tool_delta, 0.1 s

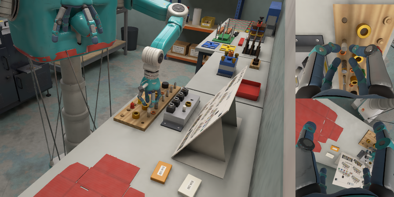R -182 193 676, 0 100 0, 68 0 73, 126, tips 0 -73 123, 72 0 123, 0 72 123, -72 0 123. L 38 544 904, 0 100 0, -95 0 -32, 28, tips 0 20 123, 20 0 123, 0 -21 123, -21 0 123. Base. Camera 1434, 3 50 87, 100 -6 0

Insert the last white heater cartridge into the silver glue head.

R500500500 L500500504500500500501t500500501i501500499m500501499r500500500 B500500500
